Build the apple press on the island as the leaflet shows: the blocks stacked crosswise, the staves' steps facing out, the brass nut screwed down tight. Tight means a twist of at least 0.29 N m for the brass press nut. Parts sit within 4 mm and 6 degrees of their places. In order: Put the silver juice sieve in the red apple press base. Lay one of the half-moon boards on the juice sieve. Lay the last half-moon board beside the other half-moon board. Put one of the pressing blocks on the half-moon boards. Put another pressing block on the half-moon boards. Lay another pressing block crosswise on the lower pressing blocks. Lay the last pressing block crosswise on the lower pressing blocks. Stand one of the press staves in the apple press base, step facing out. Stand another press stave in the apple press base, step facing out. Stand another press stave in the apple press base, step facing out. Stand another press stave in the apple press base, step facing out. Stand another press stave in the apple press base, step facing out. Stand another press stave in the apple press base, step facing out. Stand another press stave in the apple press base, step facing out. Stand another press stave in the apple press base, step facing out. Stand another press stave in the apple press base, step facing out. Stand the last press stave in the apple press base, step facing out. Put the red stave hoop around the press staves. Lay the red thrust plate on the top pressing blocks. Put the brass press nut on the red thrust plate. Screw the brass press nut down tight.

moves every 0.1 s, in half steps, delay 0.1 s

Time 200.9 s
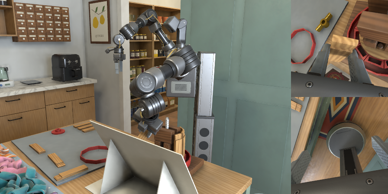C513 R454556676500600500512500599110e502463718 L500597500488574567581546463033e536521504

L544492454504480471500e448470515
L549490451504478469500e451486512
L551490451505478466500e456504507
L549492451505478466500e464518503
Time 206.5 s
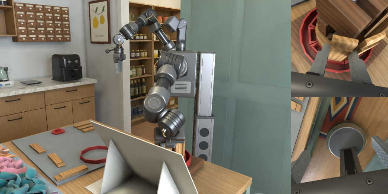C513 R454556676500600500512500599110e502463718 L523608490501571570600500498039e523527505

hold
L496502499
hold
hold
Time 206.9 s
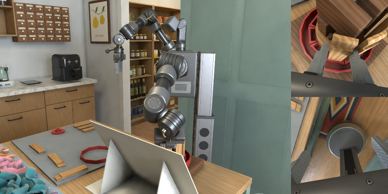C513 R454556676500600500512500599110e502463718 L523608490501571570600500499039e523527505

hold
L497504496
L499504494
L498500490
L497496486
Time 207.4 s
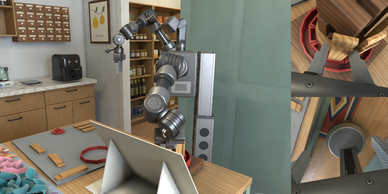C513 R454556676500600500512500599110e502463718 L523608490501571570600500498039e523527505

L496492480
L497486476
L497476474
L497466474
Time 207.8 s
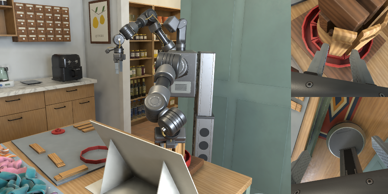C513 R454556676500600500512500599110e502463718 L523605486501571570600500498039e521527505

L496454478
L496442482
L496428489
L497420495e498446513
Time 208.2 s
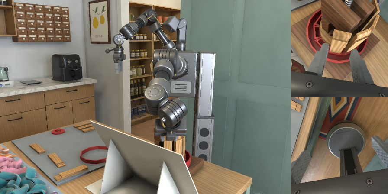C513 R454556676500600500512500599110e502463718 L523595482501571570600500499039e519523507

L497416496e505438515
L498422498e511438516
L498434500e513448514
L498448500e515456511
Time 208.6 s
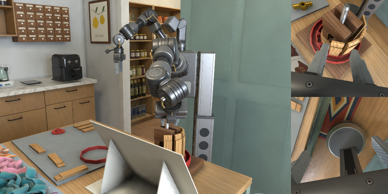C513 R454556676500600500512500599110e502463718 L523577481501571570600500499039e518509511

L498466500e514470507
L498480498e513482504
hold
hold
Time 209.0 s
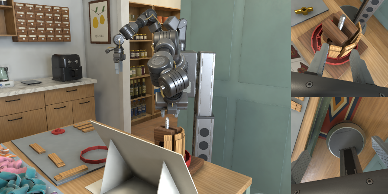C513 R454556676500600500512500599110e501463718 L523572481501571570600500498039e519505512

hold
B500500499
B504500490
B510500474
R493504504 L490502502 B517499456
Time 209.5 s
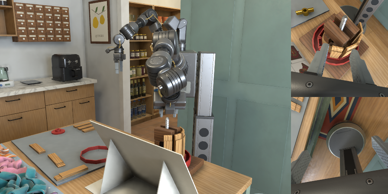C513 R454555677499600500513500599110e501463719 L520572482502571570600500497039e518505512

L485500505 B522499442
L485500507498502500500 B525499435
L493500505 B526498433
B524499437
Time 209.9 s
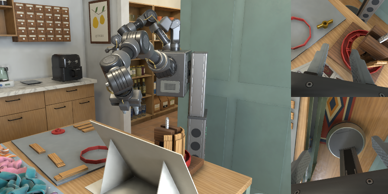C513 R448556698500600500530500596110e503463729 L480572494514571569598500480039e488505523

B519499449
B514499464
L505508485 B508500481
L507516472
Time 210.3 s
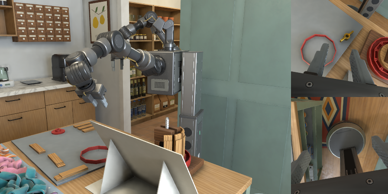C513 R447557719500600498543502591110e506463739 L451569513524572565594500466039e460506537

R502496467 L503520467504498499500
hold
hold
L491494508
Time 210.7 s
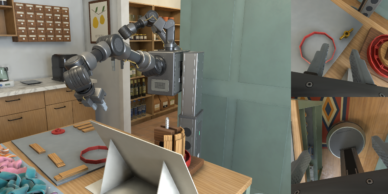C513 R448556714500600500542500591110e506463737 L452572508523571567594500467039e458509537

hold
hold
hold
L493510485
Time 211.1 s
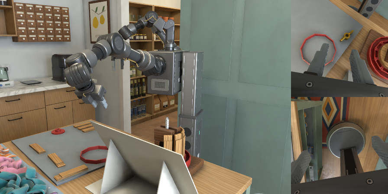C513 R448556716500600499542501591110e506463738 L452571510523571566594500467039e458509537

hold
R498502502 L496500499500500500504
R500502502 L493502497498498500500
L488510492
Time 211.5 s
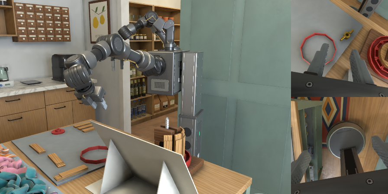C513 R448556716500600499542501591110e506463737 L452571510523571566594500467041e458509537

L473522487496494503500
R497502495 L459532488495488505500
L443542489493482505500
L433550491491478508500
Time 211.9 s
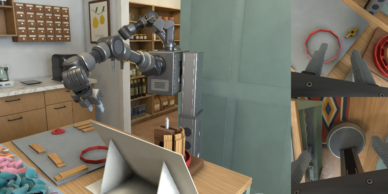C513 R448556715500600500542500591110e506463737 L447575509518574565596501472043e459511536

L422560489489472508500
L416570488490468510500
L416570488494464509500
L416568490496462509500
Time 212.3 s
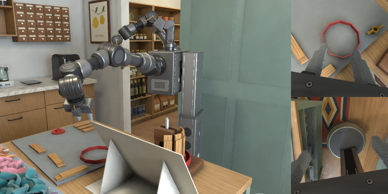C513 R448556715500600500542501591110e506463737 L433587508502578562599505491043e459520533

L421560491499460506500
L427556492501460504500
L431552491503460504500
L435550491505460503500
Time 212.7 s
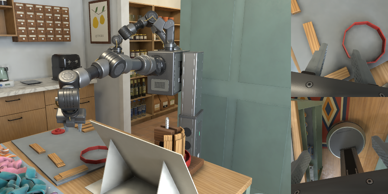C513 R448556715500600500542501591110e506463737 L420598508483578560598508517043e460530530

L439548490507460503500
L443546489508462500500
L449548490510464500500
L455554489510466498500
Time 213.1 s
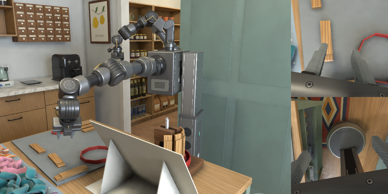C513 R448556715500600500542500591110e506463737 L410606509468575557590507542043e461539529

L461560487510470498500
L466558484508476498500
L473556485506482499500
L476552484504486499500
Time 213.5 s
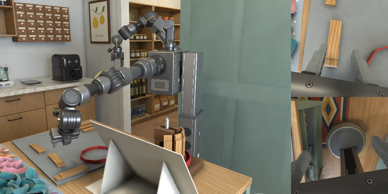C513 R448556715500600500542500591110e506463737 L405616509458572555581502559043e460549530

L482540483502490500500
L485530485502494500500
L489520484
hold
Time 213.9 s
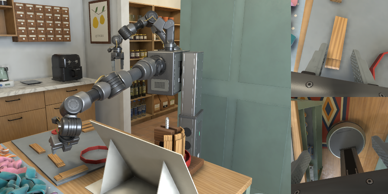C513 R448556715500600500542500591110e506463737 L403623510456571554578500563043e460555531

hold
hold
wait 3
L490508482
hold
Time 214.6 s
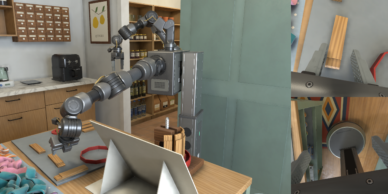C513 R448556715500600500542500591110e506463737 L403623509456571554578500563043e460555531

hold
hold
L489512484
L487516486
L484526489
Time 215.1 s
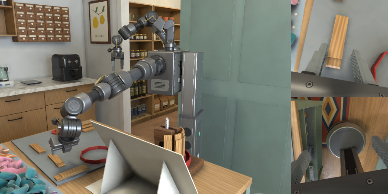C513 R448556715500600500542500591110e506463737 L403623509456571554578500563043e460555531

L480534492500498502500
L478542494502498502500
L479546496
L478546494
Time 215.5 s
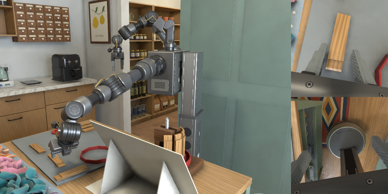C513 R448556715500600500542500591110e506463737 L402628510455571554577500563043e460559532

L478542494
L480534492
L482528491
L485520489
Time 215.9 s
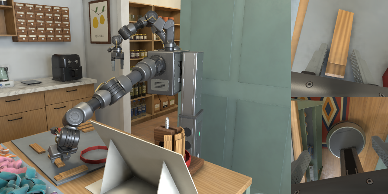C513 R448556715500600500542500591110e506463737 L400634512455571555577500563043e460563533

L487516486
hold
hold
hold
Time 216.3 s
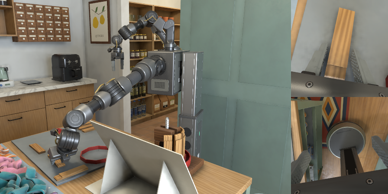C513 R448556715500600500542500591110e506463737 L399636513455571554577500564043e459564534

L489508484500500500460
L489508484500500500460
L489508484500500500460
L489508484500500500466
hold
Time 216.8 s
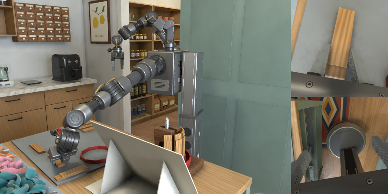C513 R448556715500600500542500591110e506463737 L399636513455571554577500563033e459564534

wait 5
L489506484
L489500484
L489490486
L491480485
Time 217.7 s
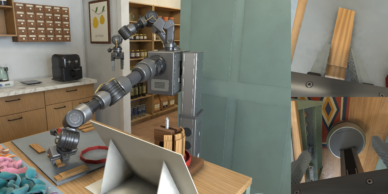C513 R448556715500600500542500591110e506463737 L399636513455571554577500563033e459563533

L491466485502500500500
L491454485
L489436486
L491424485
